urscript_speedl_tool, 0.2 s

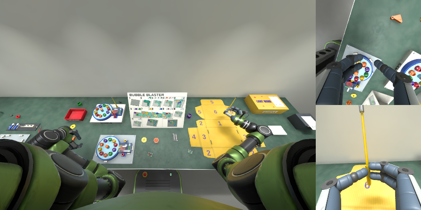R 541 668 448, -8 19 98, 100 1 8, 1, tips 0 -9 129, 12 9 131, -12 9 131. L -484 650 190, 0 100 0, -34 0 94, 25, tips 0 22 146, 12 -21 147, -12 -21 147. Base. Head 0 54. Camera 1565, 0 81 58, 100 0 0

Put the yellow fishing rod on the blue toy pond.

speedl(in_tool([0.000, 0.000, 0.000, 0.00, 0.00, 0.00]), a=5) # right
rq_move(255) # right
set_thumb([0.000, 0.000, 0.000]) # right
set_index([0.000, 0.000, 0.000]) # right
set_middle([0.000, 0.000, 0.000]) # right
speedl(in_tool([0.000, 0.000, 0.000, 0.00, 0.00, 0.00]), a=5) # left
rq_move(204) # left
set_thumb([0.000, 0.000, 0.000]) # left
set_index([0.000, 0.000, 0.000]) # left
set_middle([0.000, 0.000, 0.000]) # left
set_base([-0.038, 0.146, 0.00])
set_head([0.00, 0.00])
